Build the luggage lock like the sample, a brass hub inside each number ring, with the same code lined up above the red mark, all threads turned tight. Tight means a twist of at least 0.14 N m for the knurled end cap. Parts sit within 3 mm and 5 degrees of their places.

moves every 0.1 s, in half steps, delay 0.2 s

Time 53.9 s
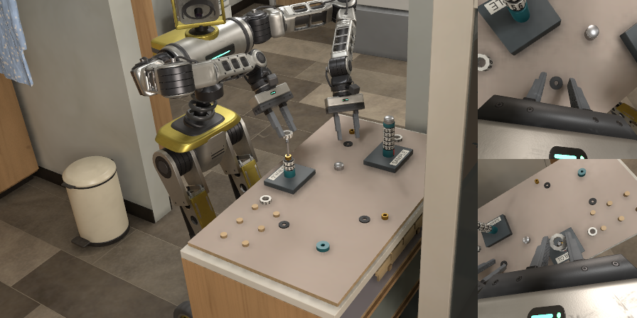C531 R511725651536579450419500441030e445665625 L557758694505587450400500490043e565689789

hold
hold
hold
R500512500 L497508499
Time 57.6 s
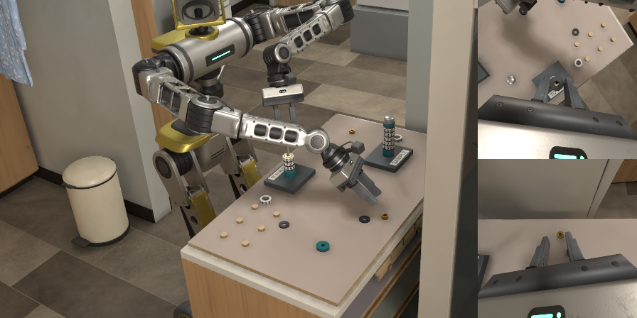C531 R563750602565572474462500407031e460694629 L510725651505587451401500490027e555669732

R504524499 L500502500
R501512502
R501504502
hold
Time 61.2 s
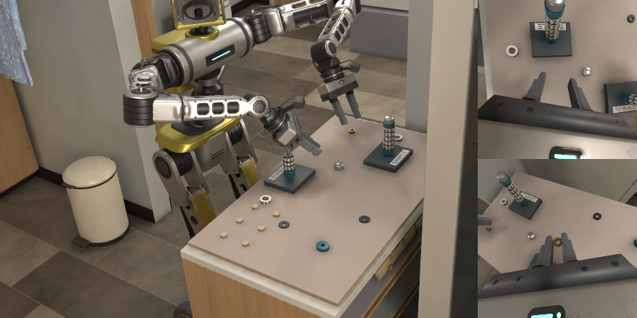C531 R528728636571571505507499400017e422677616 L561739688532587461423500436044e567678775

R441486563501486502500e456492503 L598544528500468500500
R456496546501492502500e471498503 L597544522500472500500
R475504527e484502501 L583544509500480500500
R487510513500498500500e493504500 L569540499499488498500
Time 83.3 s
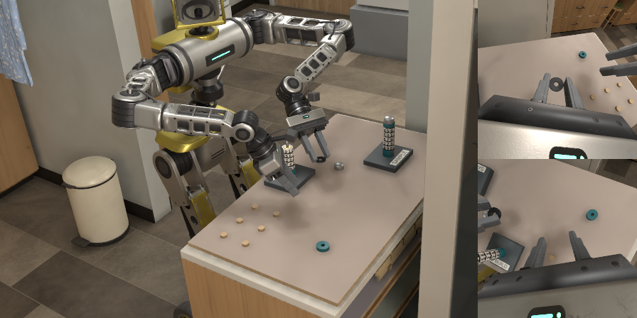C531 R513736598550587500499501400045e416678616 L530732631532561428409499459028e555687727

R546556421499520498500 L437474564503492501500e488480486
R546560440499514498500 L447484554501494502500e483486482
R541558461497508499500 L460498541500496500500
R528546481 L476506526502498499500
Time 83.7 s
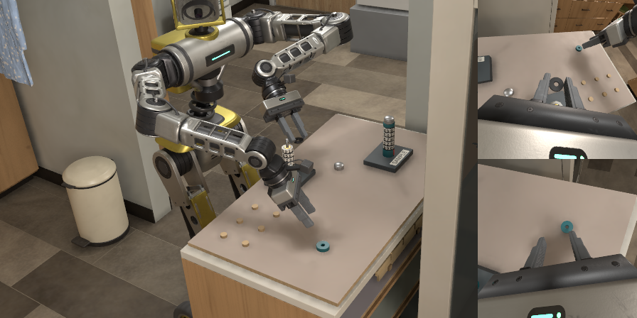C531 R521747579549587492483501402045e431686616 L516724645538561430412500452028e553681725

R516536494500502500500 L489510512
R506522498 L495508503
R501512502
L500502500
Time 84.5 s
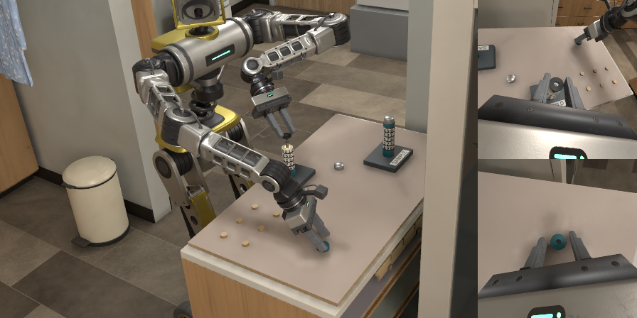C531 R527759574549587490479500402045e443695620 L510725651539562432413500451028e552681723

R499516503 L502514499
L500518500
R500502500 L500526500
L500530500
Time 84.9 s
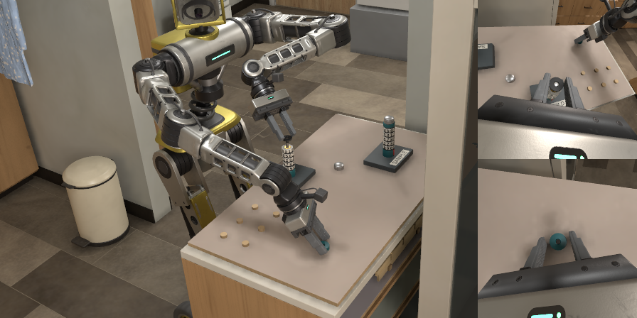C531 R527761574549587490479500402045e443696620 L511727651539562432413500451028e552682723

L500524500
L500514500
R500500500
hold
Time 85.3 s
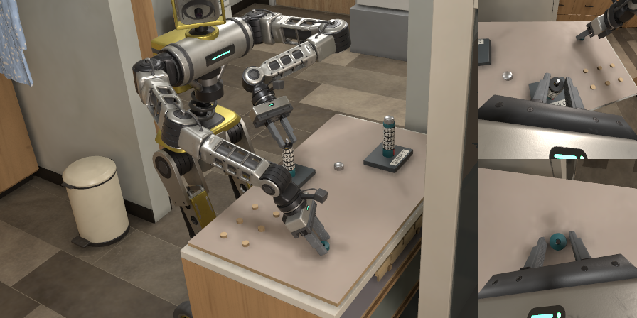C531 R527762574549587490479500402045e443696620 L511733651539562432413500451028e552685722

R500500500500500500460 L498500501500500500512
R500500500500500500460
R500500500500500500465
hold
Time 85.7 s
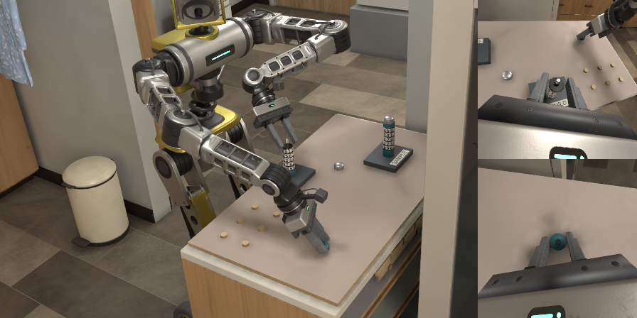C531 R527762574549587490479500402032e443696620 L511733651539562432413500451040e552686722

R498498501 L498498501
R494484502 L495490511
R488466508 L493480522501500502500
R476452528 L512478535506500506500
R467446551 L535486542514502507500
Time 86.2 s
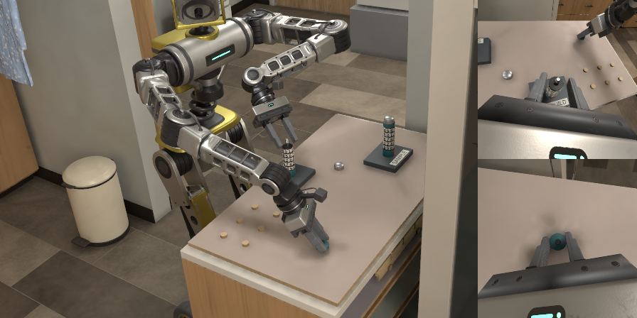C531 R526760574549587490479500402032e442695619 L510732652539562432413500451040e552685722

R467446573500500500500 L549498537521504510500e542482566
R473446585e440436497 L552510528526506514500e532486563
R477446592 L553518518530504516500
R481448594 L549524513532504515500
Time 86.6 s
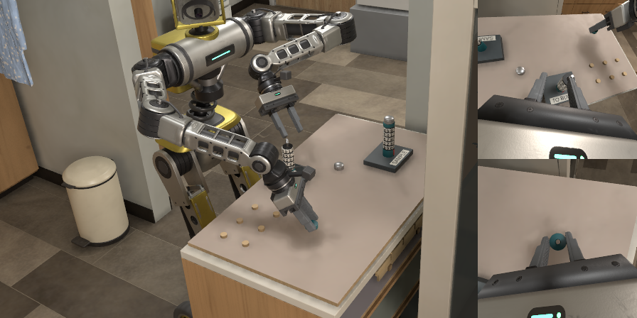C531 R520749584549586489479500402032e428684616 L516730660534570437412500452040e558682732

R485452597 L547528509532506515500
R488456597 L546530508530506516500
R489458599 L545532503529504514500
R490458600 L544534502531504513500
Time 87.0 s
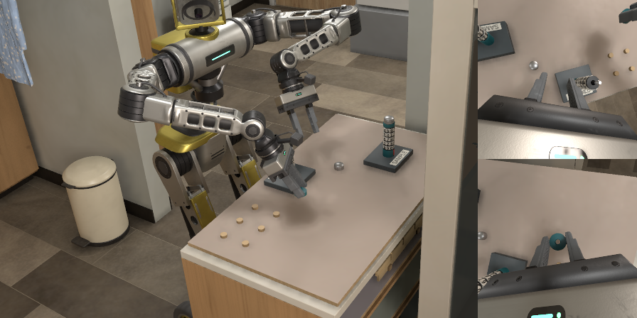C531 R516739602549586489479500402032e419673617 L526734663525584452411501455040e563682742

R492460599e504460514 L540538499531506513500
R493466601e513458515 L538540499531506513500
R493472604 L538542499531506513500
R492478599 L537546497529506512500
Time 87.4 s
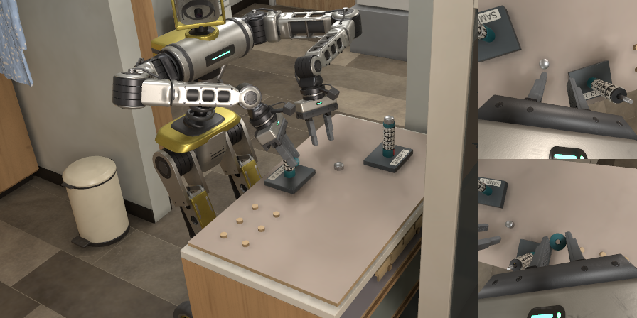C531 R513729626549586489478500402032e418664619 L536742664511596475409500459040e563685742

R492490582 L531550496526504509500
R494498559 L524552496519502507500
R497506536 L512544497
R498508518 L504534499
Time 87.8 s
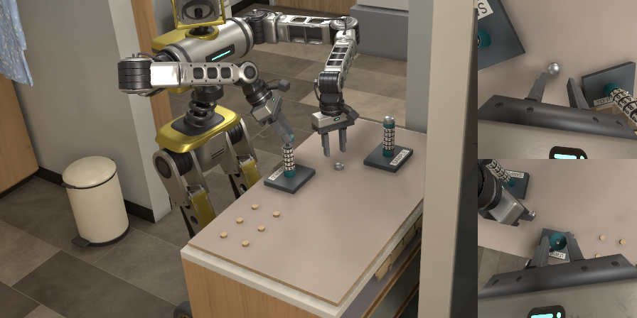C531 R512724647549586489479500402032e422658622 L544752663501600496407500462040e560690735

R500508507 L500520500
R500504500 L500508500500500500500
hold
hold
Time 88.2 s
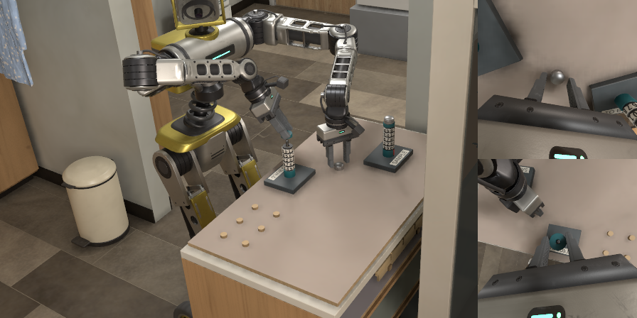C531 R511725652549587489479500402032e425657623 L546760663500600500407500463040e559694733

L500500500
R500500500
L502502499
R500504500 L500508500
R500508500 L500516500
R500512500 L500514500
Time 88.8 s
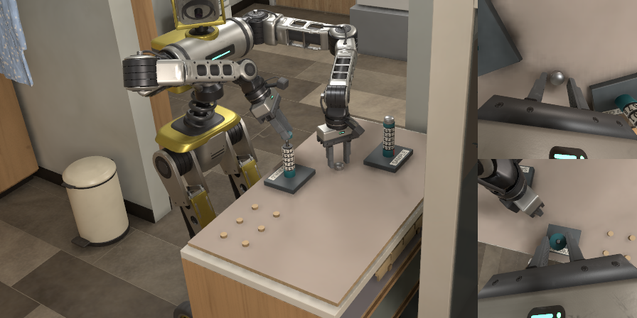C531 R511726652549587489479500402032e425657623 L546760663500600500407500463040e559694733

R500516500e506498501 L500508500
R500522500
R500528500
R500524500
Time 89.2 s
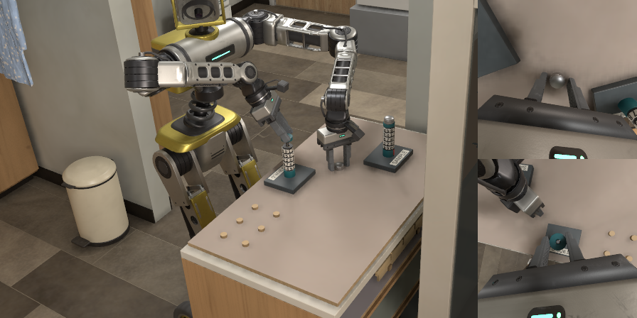C531 R511728652549587489479500402032e425658623 L546763663500600500407500463040e559695733

R500514500
R500504500
hold
hold
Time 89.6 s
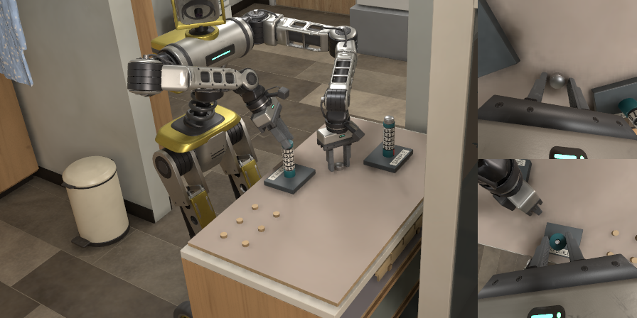C531 R511732652549587490479500402032e427659622 L546763663500600500407500463040e559695733

R500500500500500500512 L500500500500500500460
hold
hold
hold
R492494503 L500490500
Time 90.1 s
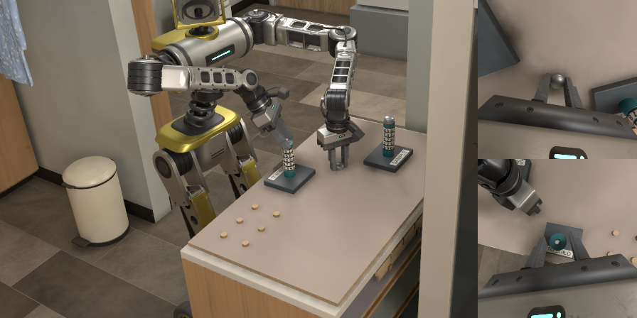C531 R511733652549587489479500402044e427659622 L546763663500600500407500463027e559695733

R479482504 L497472499
R464470493 L488450496500494500500
R451464470 L471432493502484499500
R441462451 L453422488502476499500
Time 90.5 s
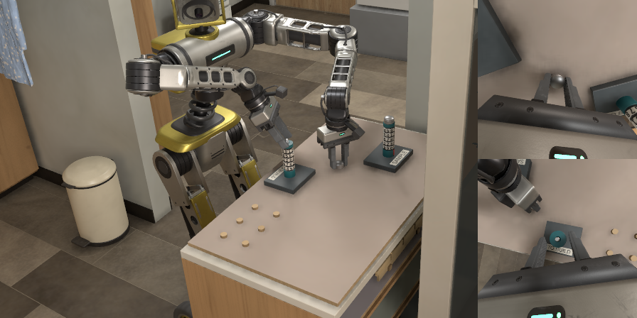C531 R510732652549587489479500402044e425659622 L546761663500600500407500463027e559694733

R431464443e389518503 L441420484500468500500
R426466439500500500496e387530511 L432422481500464500500
R424466440 L429424480500462500500
R426470446 L423432479500462500500
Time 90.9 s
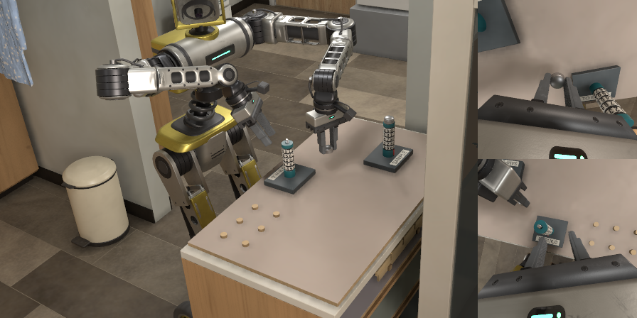C531 R497723643549586490479500402044e404661621 L537744660500600500415500447027e557686730

R435474457 L418438478500464500500
R449480467 L423452479501470502500
R464484476 L438472484501480502500
R480490485 L458492487500490500500
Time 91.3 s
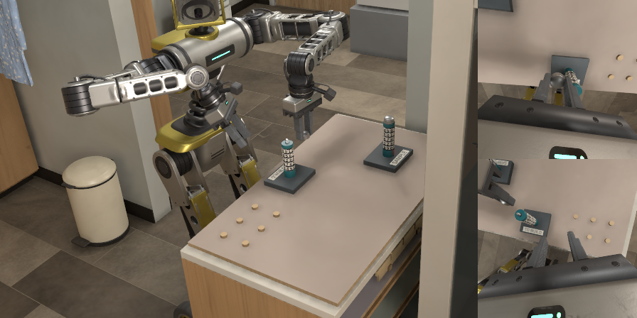C531 R481716632550586490479501402040e383672625 L520729656501600500433500426027e550678721

R492494491 L478504493
L493510497
L497508499
R500500500
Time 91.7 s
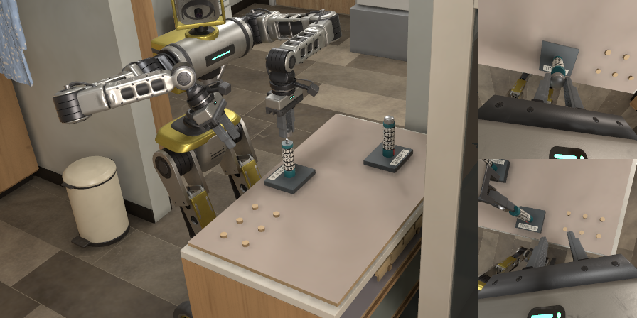C531 R475714628549586490479500402040e377676627 L510725653500600500441500420027e544675716

hold
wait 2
L502502499
L502502499500498500500
L500504500
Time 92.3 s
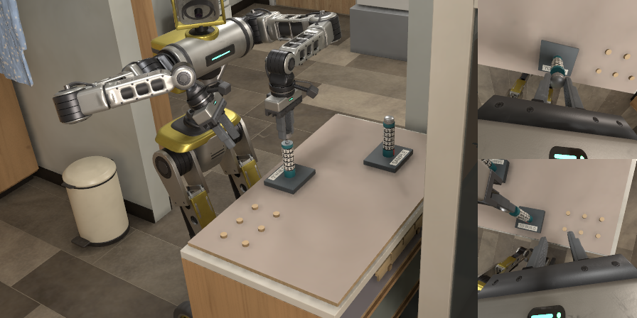C531 R475714628549586489479500402040e377676627 L510726653500600500440500420027e544676716

L500506500
L500514500
L500522500
L500518500e501500502
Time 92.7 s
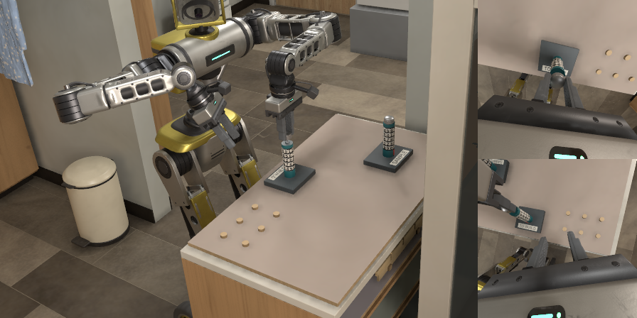C531 R475714628549586489479500402040e377676627 L510727653500600500441500419027e544676716

L500508500500506500500
L499502498500526500500
L499502498500552500500
L499502498500578500500
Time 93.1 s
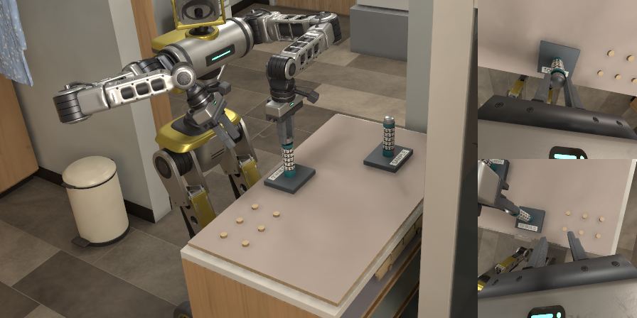C531 R475714628549586489479500402040e377676627 L510730653500600500440500420027e544677716

L499502498500596500500
L499502498500604500500
L499502498500606500500
L499502498500606500500
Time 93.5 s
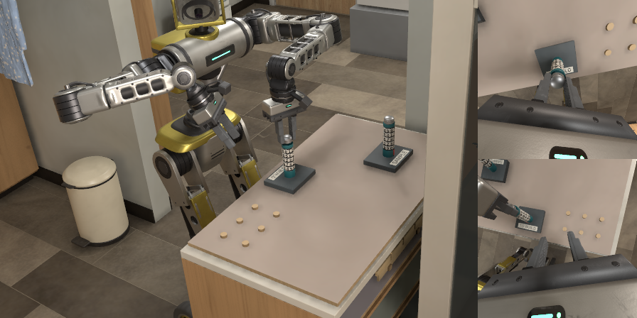C531 R475714628549586489479500402040e377676627 L510730653500600500408500462027e544678716

L501502497500606500500
L501502497500608500500
L501502497500606500500
L501502497500606500500
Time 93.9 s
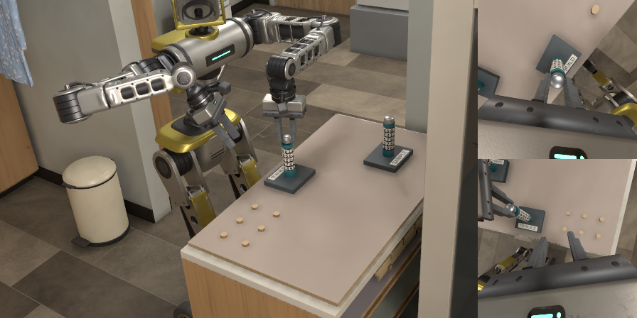C531 R475714628549586489479500402040e377676627 L510730653500600500404500529027e545680715

L501502497500606500500
L501502497500606500500
L501502497500606500500
L498502497500606500500
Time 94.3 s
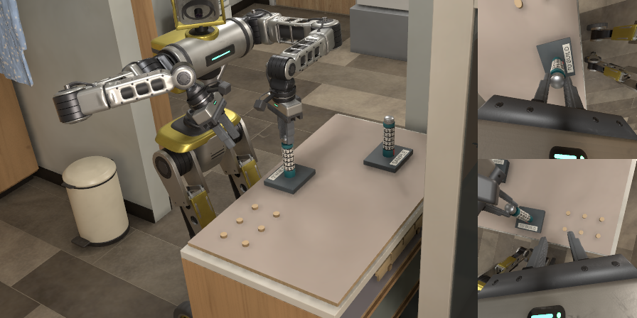C531 R475714628549586489479500402040e377676627 L510730653500600500462500592027e545681715

L498502497500606500500
L498502497500606500500
L498502497500606500500
L498502497500606500500
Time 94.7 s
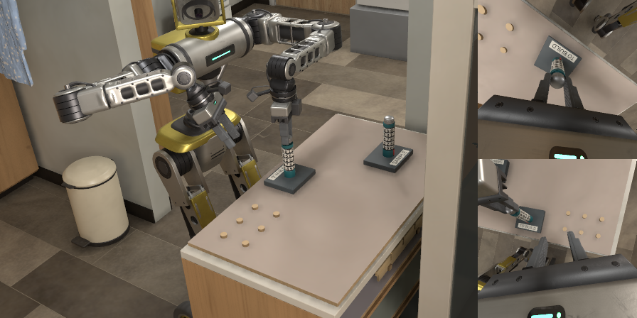C531 R475714628549586489479500402040e377676627 L510730653500600500539500592027e545682715

L498502497500606500500
L498502497500606500500
L498502497500604500500
L498502497500588500500
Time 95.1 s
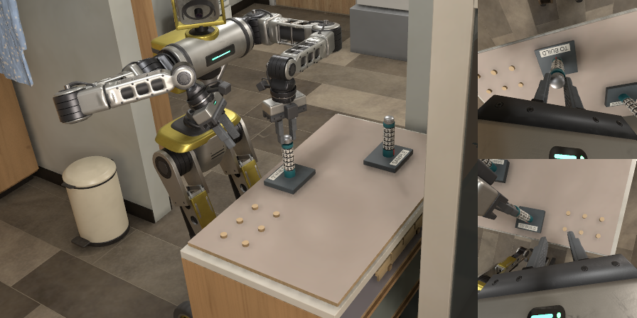C531 R475714628549586489479500402040e377676627 L510730653500600500592500538027e545683715

L498502497500568500500
L498502497500540500500
hold
hold
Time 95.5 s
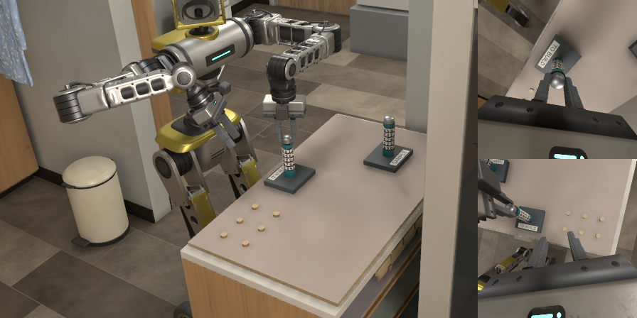C531 R475714628549586489479500402040e377676627 L510730653500600500597500475027e545684715

L498502497500502500510
L498502497500502500508
hold
hold
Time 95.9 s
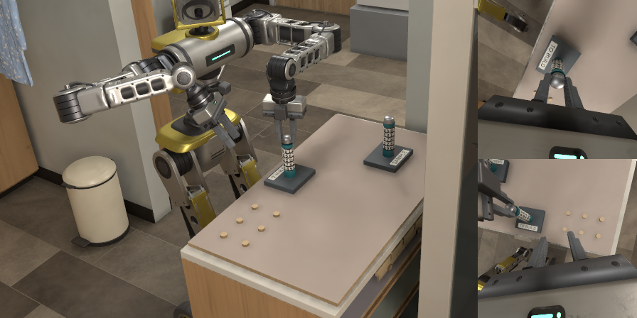C531 R475714628549586489479500402040e377676627 L510730653500600501595500469027e545684715

L501500502498496501500
L501500502500474500500
L501500502500448500500
L500500500500422500500
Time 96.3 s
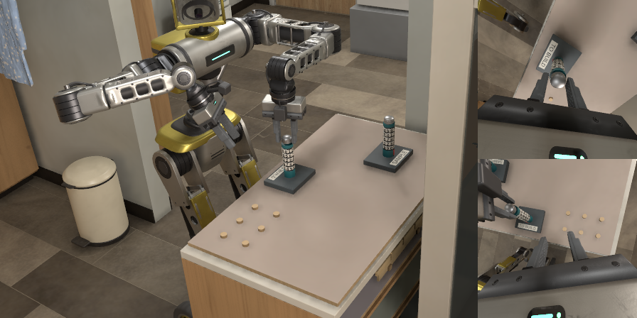C531 R475714628549586489479500402040e377676627 L509731652500600500595500469035e545684715

L502500499500404500500
L502500499500398500500
L500500500500396500500
L501500502500396500500
